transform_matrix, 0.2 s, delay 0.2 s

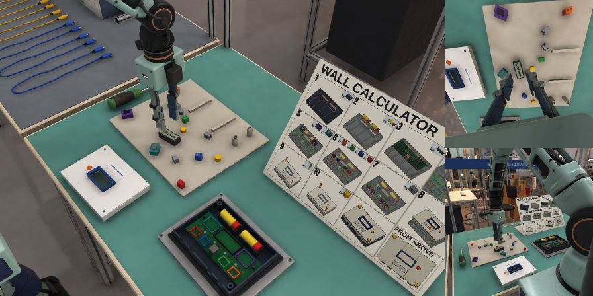R 533 90 88, 0 1 -100, 98 21 0, 35. Base. Camera 140 -582 790, 44 52 -73, 76 -65 0
matrix: -0.206 0.979 0.000 0.533 0.979 0.206 0.006 0.090 0.005 0.001 -1.000 0.088; gripper: 0.035
base: 0.000 0.000 0.000

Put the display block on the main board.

matrix: -0.208 0.978 0.000 0.533 0.978 0.208 0.002 0.090 0.002 0.001 -1.000 0.084
